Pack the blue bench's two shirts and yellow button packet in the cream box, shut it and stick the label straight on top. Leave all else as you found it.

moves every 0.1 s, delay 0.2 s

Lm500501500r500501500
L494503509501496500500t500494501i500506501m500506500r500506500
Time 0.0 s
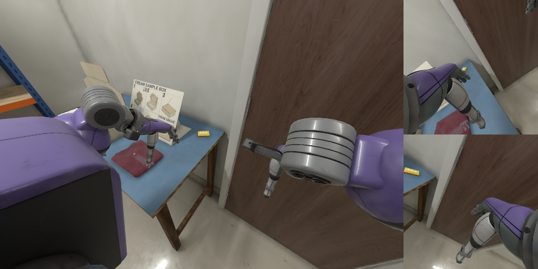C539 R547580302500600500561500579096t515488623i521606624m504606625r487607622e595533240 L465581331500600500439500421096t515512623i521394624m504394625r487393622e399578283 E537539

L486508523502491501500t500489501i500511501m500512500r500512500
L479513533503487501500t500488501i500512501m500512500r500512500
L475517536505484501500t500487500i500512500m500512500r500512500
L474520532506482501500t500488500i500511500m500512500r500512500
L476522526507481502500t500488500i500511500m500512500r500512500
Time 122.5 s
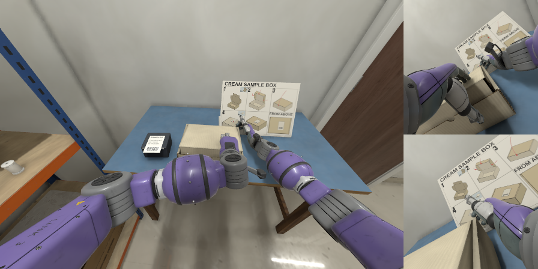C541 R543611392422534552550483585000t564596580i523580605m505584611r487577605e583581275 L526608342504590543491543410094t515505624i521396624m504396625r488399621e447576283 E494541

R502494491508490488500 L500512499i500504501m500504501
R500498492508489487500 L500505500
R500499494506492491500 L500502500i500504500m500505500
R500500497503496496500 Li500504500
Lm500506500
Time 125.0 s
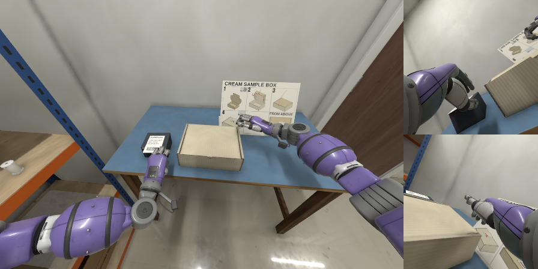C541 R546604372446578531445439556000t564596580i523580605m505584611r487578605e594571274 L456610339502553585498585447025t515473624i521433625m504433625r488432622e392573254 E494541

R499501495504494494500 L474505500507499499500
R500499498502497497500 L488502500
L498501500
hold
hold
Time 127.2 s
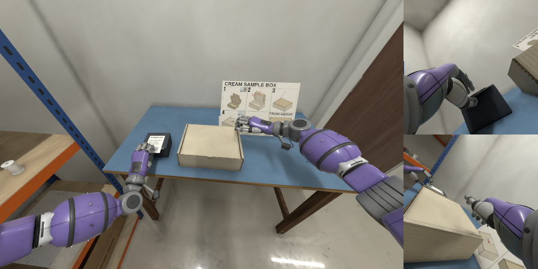C541 R546604370453582532432443545000t564596580i523580605m505584611r487578605e595569274 L441613352502542591500591458015t515468624i521437625m504438625r488438622e394574256 E494541

Lt500496500i500505500m500505500r500505500
Lt499495500i500505500m500505500r500505500
Lt499495500i500505500m500505500r500505500
Lt500495500i500505500m500502500r500504500
Lt501495498i500502499m500502498r500505500
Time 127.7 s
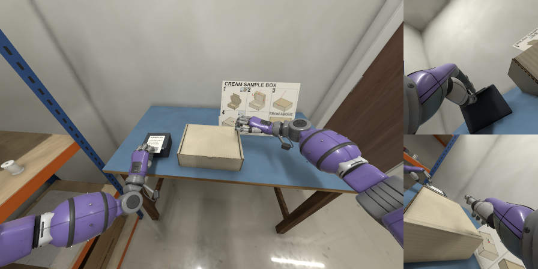C541 R546604370453582532432443545000t564596580i523580605m505584611r487578605e595569274 L441613352502542591500591458001t515462625i521445626m504446626r488446622e394574256 E494541

Lt501489495i500505497m500504497
Lt502483493i499508496m500506497r500504498
Lt502483493r500504498
hold
hold
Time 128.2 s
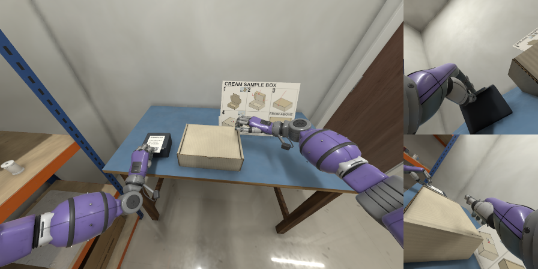C541 R546604370453582532432443545000t564596580i523580605m505584611r487578605e595569274 L441613352501542591499591458000t515460624i521447625m504447625r487449622e394574256 E494541

Lt502485494i500508497r501504498
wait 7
L500495497
L500485494e490489497
L500475490e486485495
L499468489500500500500e484483492
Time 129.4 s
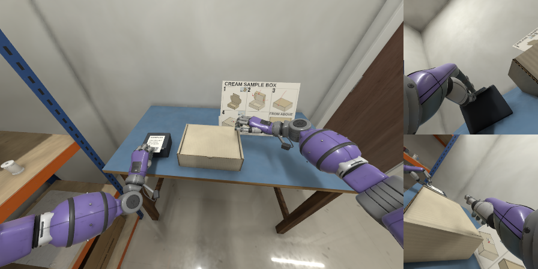C541 R546604369453582532432443545000t564596580i523580605m505584611r487578605e595569273 L441611352502542591499591458000t515459623i521448625m504447625r487450621e393572256 E494541

L500465491e484483491
L500460492e484481491
L500460491t501487495m501505497e486481491
L500463492
L500474494
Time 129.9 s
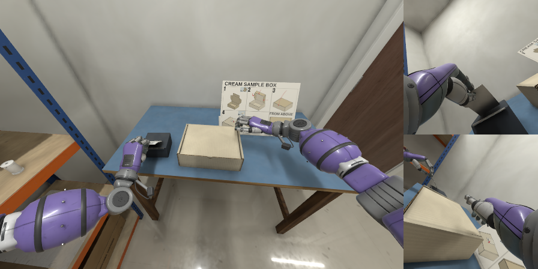C541 R546604369453582532432443545000t564596580i523580605m505584611r487578605e595569274 L441595347502542591499591458000t515458623i521447625m504448625r488453620e386564252 E494541

L500488498
R500500500 L500498500
hold
hold
L509500503
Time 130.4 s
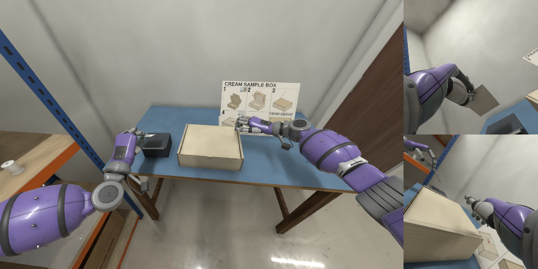C541 R546604370453582532432443545000t564596580i523580605m505584611r487578605e595569274 L441584344502542591499591458000t515458623i521447625m505448625r488453620e382559250 E494541

L524500507499501500500
L538500511499502500500e518511525
L546499513499502500500e524513530
L548499514499502500500e529514531
L549499514499502500500e531513529
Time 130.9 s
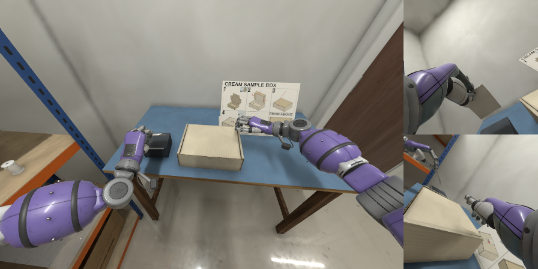C541 R546604369453582532432443545000t564596580i523580605m505584611r487578605e595569274 L452584348503543590499590457000t515458623i521447625m505448625r488453620e390564259 E494541

L550499514499502500500e534512529
L548498514499502500500e535510527
L549499514499502501500t501488496i499509496e537509525
L548499514499502501500e538507523
L550499514499502500500e541505522
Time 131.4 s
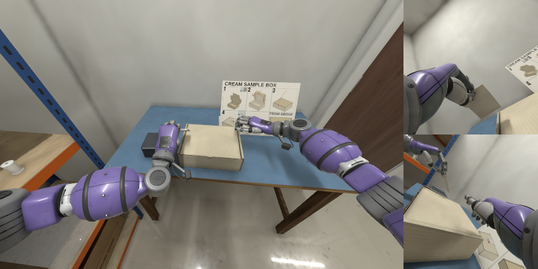C541 R546604369453582532432443545000t564596580i523580605m505584611r487578605e595569274 L479583355506544589497590456000t515458623i521447625m505448625r488453620e408570273 E494541

L550499514498502500500e542504519
L545498513499502500500e538502516
L538499510499502500500e533501512
L525500506e522500507
L511499503
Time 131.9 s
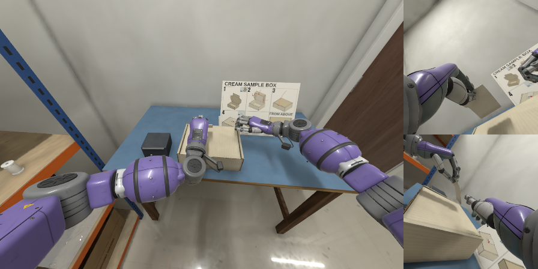C541 R546604369453582532432443545000t564596580i523580605m505584611r487578605e595569274 L504583362509546588495589454000t515458623i521447625m505447625r488453620e429572283 E494541

hold
hold
L499502500500501500500
L500509502499501501500
L499517504498501502500
